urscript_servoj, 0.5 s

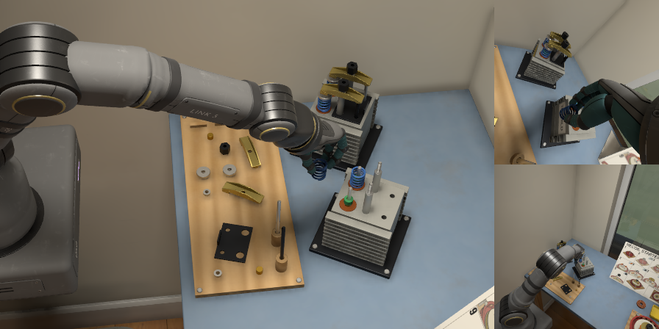R joints 37 33 41 102 -5 19 -29, 561 31 152, 0 0 -100, 90 44 0, 16, tips 12 25 105, 20 54 105, 5 54 106. Torso joints 579. Base. Camera 355 -720 1071, 8 64 -77, 99 -12 0
servoj([0.6490, 0.5823, 0.7146, 1.7788, -0.0833, 0.3369, -0.5140])
rq_move(203)
set_thumb([0.012, 0.025, 0.105])
set_index([0.020, 0.054, 0.105])
set_middle([0.005, 0.054, 0.106])
set_torso([0.579])
set_base([0.000, 0.000, 0.0000])

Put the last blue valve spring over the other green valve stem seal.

servoj([0.6349, 0.6759, 0.6763, 1.5406, -0.1007, 0.4790, -0.5363])
rq_move(250)
set_thumb([0.013, 0.036, 0.102])
set_index([0.019, 0.049, 0.104])
set_middle([0.005, 0.048, 0.104])
